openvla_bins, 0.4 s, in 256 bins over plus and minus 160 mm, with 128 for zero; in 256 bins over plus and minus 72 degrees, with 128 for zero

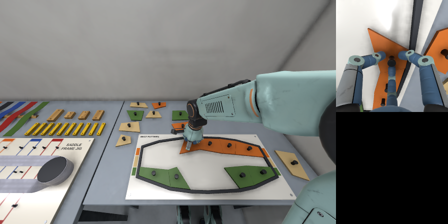R 115 161 584, 0 69 72, 40 -66 63, 31, tips 0 -24 146, 21 12 146, -20 12 146. Base. Head 0 46. Camera 562, 0 -70 -72

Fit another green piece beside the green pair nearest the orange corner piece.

132 108 115 128 128 128 57 128 128 128 128 128 128 128 128 128 128 128 128 128 128
